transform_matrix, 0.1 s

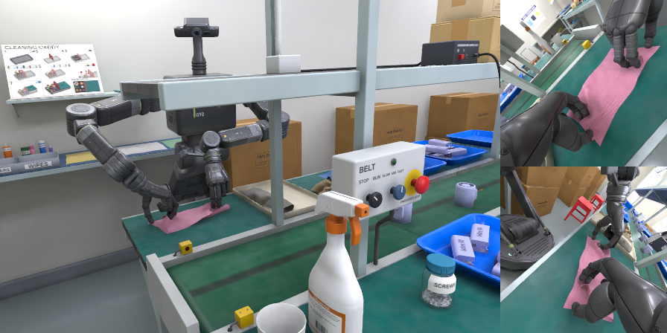R 440 -357 16, 0 0 -100, -5 100 0, 44, tips 15 17 124, 24 76 126, 6 77 125, -10 40 66, -22 39 60. L 427 -157 15, 0 0 -100, -96 27 0, 28, tips 15 -29 124, 24 -73 125, 6 -73 125, -10 -41 64, -22 -39 57. Base. Camera 1482 -620 461, -83 49 -27, 51 86 -5
right matrix: -0.999 -0.054 0.003 0.440 -0.054 0.999 0.004 -0.357 -0.004 0.004 -1.000 0.016; gripper: 0.044; thumb: 0.015 0.017 0.124; index: 0.024 0.076 0.126; middle: 0.006 0.077 0.125; ring: -0.010 0.040 0.066; little: -0.022 0.039 0.060
left matrix: -0.269 -0.963 0.004 0.427 -0.963 0.269 0.002 -0.157 -0.003 -0.003 -1.000 0.015; gripper: 0.028; thumb: 0.015 -0.029 0.124; index: 0.024 -0.073 0.125; middle: 0.006 -0.073 0.125; ring: -0.010 -0.041 0.064; little: -0.022 -0.039 0.057
base: 0.000 0.000 0.000

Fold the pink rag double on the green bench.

right matrix: -0.998 -0.055 0.003 0.440 -0.055 0.999 0.002 -0.356 -0.003 0.001 -1.000 0.015; gripper: 0.045; index: 0.024 0.078 0.126; little: -0.021 0.039 0.060
left matrix: -0.269 -0.963 0.002 0.427 -0.963 0.269 0.003 -0.156 -0.003 -0.001 -1.000 0.016; gripper: 0.029; thumb: 0.015 -0.028 0.124; little: -0.021 -0.039 0.058
